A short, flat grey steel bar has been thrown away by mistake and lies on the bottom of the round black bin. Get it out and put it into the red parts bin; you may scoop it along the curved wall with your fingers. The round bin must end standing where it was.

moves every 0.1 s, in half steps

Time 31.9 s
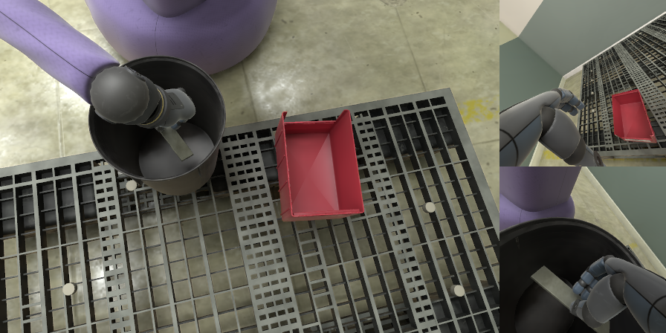C575 R471649310478596484578527556009t517524605i526548606m507548606e409588345 L546587343500600500436500577083t517511604i526408607m507408607e589569403

R490398495t503526490i500482490
R492410495498500502500
R494424495498500502500
R496446498
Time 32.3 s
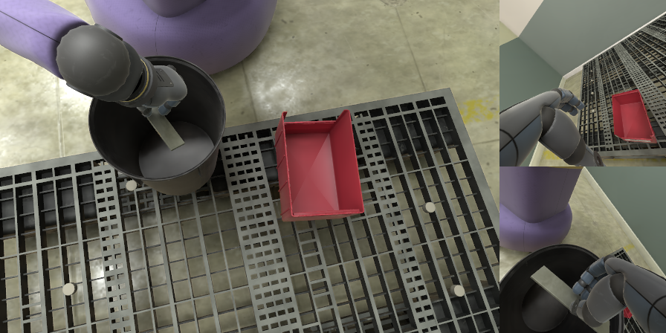C575 R470630309477596483578529556009t517524605i526548606m507548606e404582340 L546587343500600500436500577083t517511604i526408607m507408607e589569403

R496466500
R498482500
Re508506501
hold
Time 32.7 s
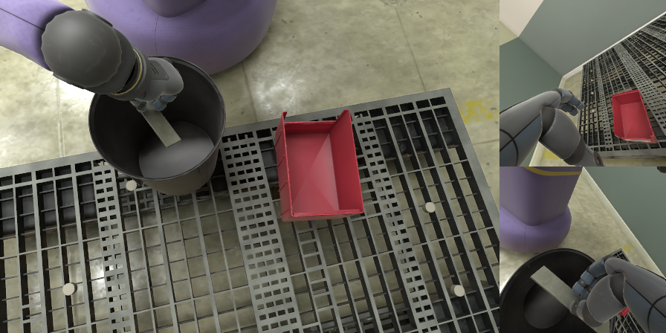C575 R469626308477596483578529556009t517524605i526548606m507548606e403581339 L546587343500600500436500577083t517511604i526408607m507408607e589569403

hold
R510496503498500500500
R524494504496502500500
R542490504494504497500
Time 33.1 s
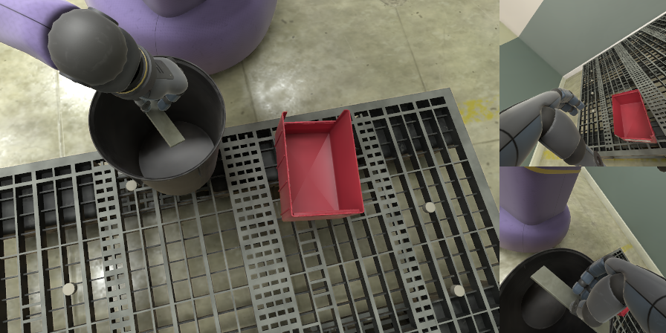C575 R472626308477596482578529555009t517524605i526548606m507548606e405582339 L546587343500600500436500577083t517511604i526408607m507408607e589569403

R558488503495506493500
R580486503491508491500
R596486505489510491500
R604488506489512491500
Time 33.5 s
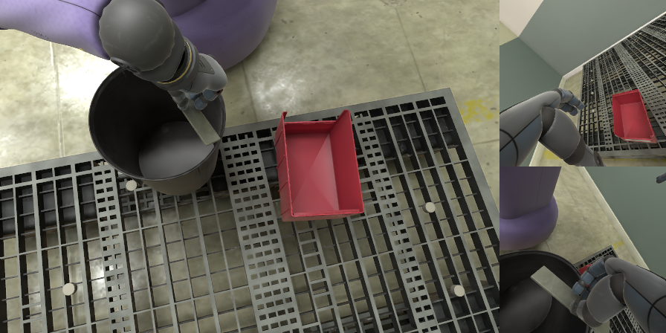C575 R488624309481596478583528549009t517524605i526548606m507548606e416588337 L546587343500600500436500577083t517511604i526408607m507408607e589569403

R604496504487512489500
R604508502487512487500e584532508
R602518500487512487500e583530514
R599532497487512489500
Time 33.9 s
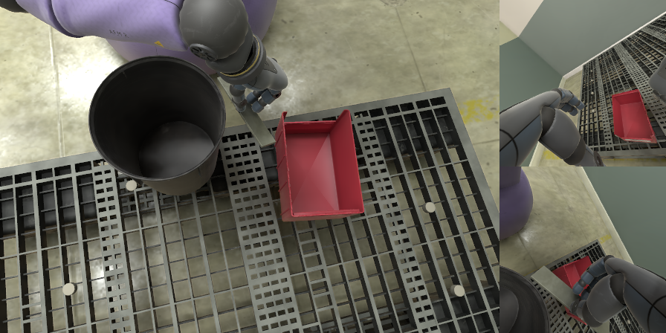C575 R511627309486595471589525538009t517524605i526548606m507548606e433595338 L546587343500600500436500577083t517511604i526408607m507408607e589569403

R595542493485512489500
R589552490485512487500
R583560490485512487500
R575568489487512487500
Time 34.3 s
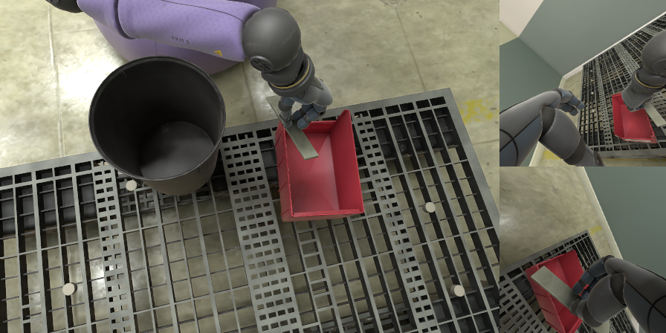C575 R531639306491592462594520527009t517524605i526548606m507548606e448598342 L546587343500600500436500577083t517511604i526408607m507408607e589569403

R569574488487512489500e557502513
R557580491489512489500e547494494
R547582494489510489500e543492494
R534584499489510489500e545498512
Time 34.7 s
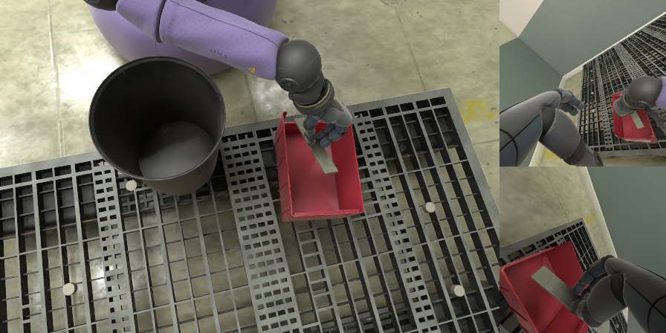C575 R544656303495589455597514517009t517524605i526548606m507548606e458598343 L546587343500600500436500577083t517511604i526408607m507408607e589569403

R528584507489510491500
R517580510491508491500
R511574513493506493500
R505564513494506495500
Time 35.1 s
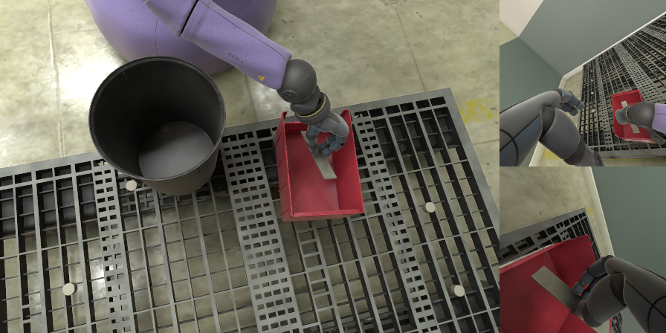C575 R549674305497586450599510511009t517524605i526548606m507548606e469597349 L546587343500600500436500577083t517511604i526408607m507408607e589569403

R503552514496504496500
R499540512
R499528510498502498500e545480496
R497518508e539480494
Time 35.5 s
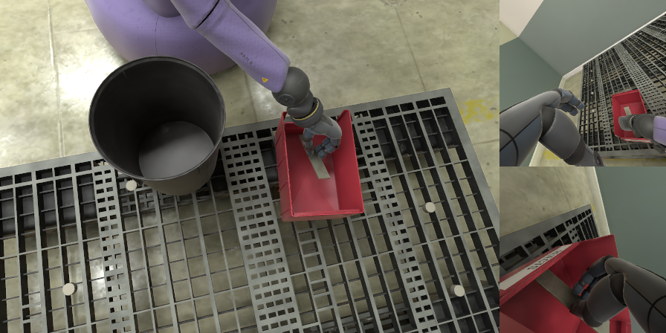C575 R549684307498585448599507508009t517524605i526548606m507548606e478594351 L546587343500600500436500577083t517511604i526408607m507408607e589569403

R497512506i500483490m500491495e535482495
R497506506t502519494i500490494m500497498
Rt500504499i500505499m500508500
R498494502t500492500i500515500m500516500
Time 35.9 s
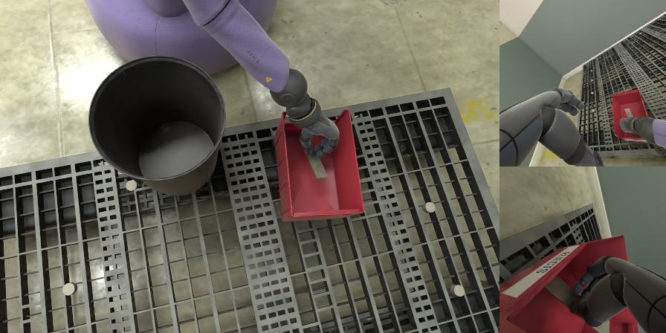C575 R549687308498585448599507508009t517525605i526550606m507550606e483592351 L546587343500600500436500577083t517511604i526408607m507408607e589569403

Rt499488501i500517500m500515500
Rt499488501m500512500
Rt500495500i500505500m500505500
hold
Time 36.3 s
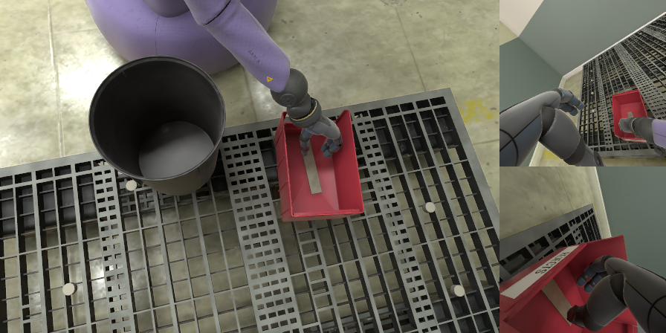C575 R549687308498585448599507508035t516515606i526566606m507566606e483592351 L546587343500600500436500577083t517511604i526408607m507408607e589569403

hold
hold
hold
R497484494
R497474494e465512485
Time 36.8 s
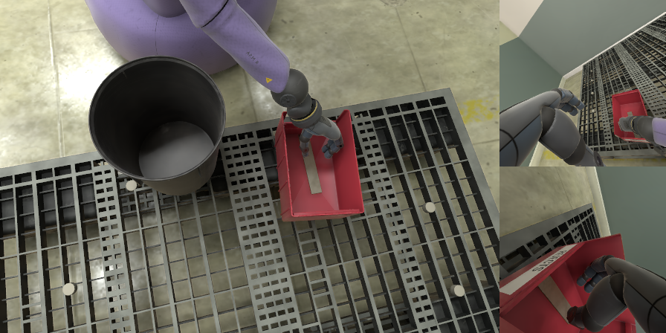C575 R549685307498585448599507508035t517515605i526566606m507566606e481593350 L546587343500600500436500577083t517511604i526408607m507408607e589569403

R496462500500500498500e448516479
R496450504502502496500e440516478
R496434502505502494500e438514478
R494422503507502493500
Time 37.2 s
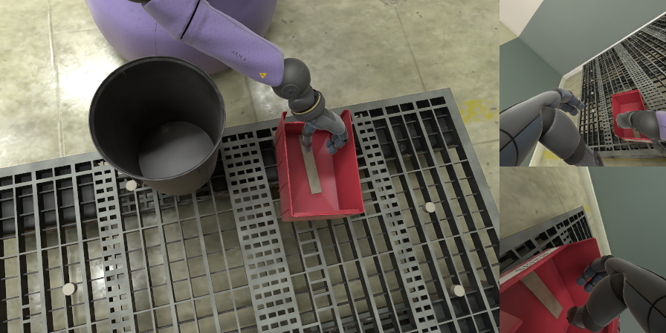C575 R549674307500587450600504507035t517515605i526566606m507566606e468597346 L546587343500600500436500577083t517511604i526408607m507408607e589569403

R489410505509504491500
R485404509509504487500t500498500i500501500m500501500
R473404510509504487500t500493500i500506500m500506500
R459410508511506487500
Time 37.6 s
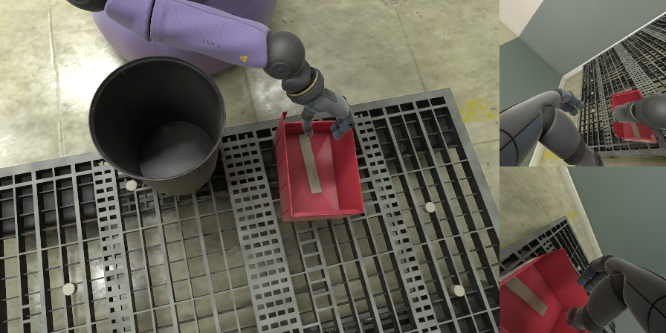C575 R544654309506590456600495504042t517512605i526569606m507569606e452598343 L546587343500600500436500577083t517511604i526408607m507408607e589569403

R447416505511506487500i500505500m500505500
R435424504509504487500
R423428503509504487500
R418432500509506487500
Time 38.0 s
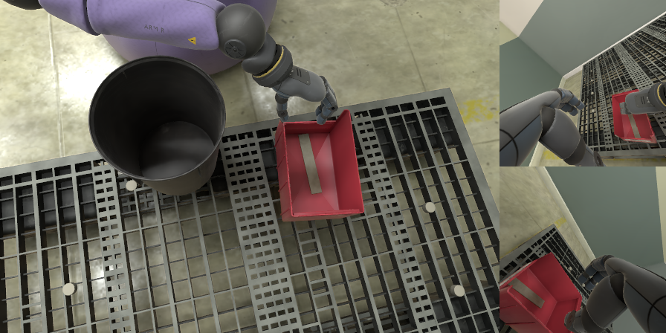C575 R530638310513592463599485500048t517508605i526572606m507572606e433596340 L546587343500600500436500577083t517511604i526408607m507408607e589569403

R416438500509506489500
R412446500509504489500
R408454499509504489500
R404460499509506489500
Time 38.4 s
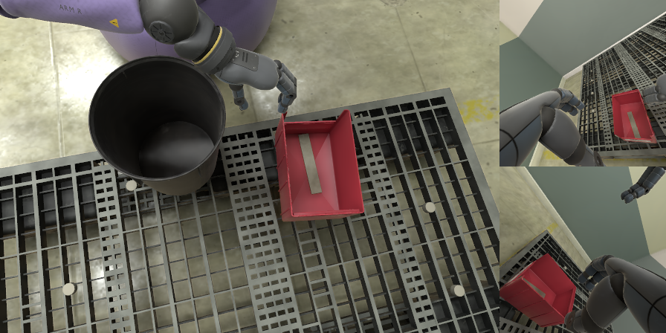C575 R511627310520593468597477495048t517508605i526572606m507572606e411586339 L546587343500600500436500577083t517511604i526408607m507408607e589569403

R400468499509506489500
R396474498509506489500
R402480499507504489500
R412484500507504491500
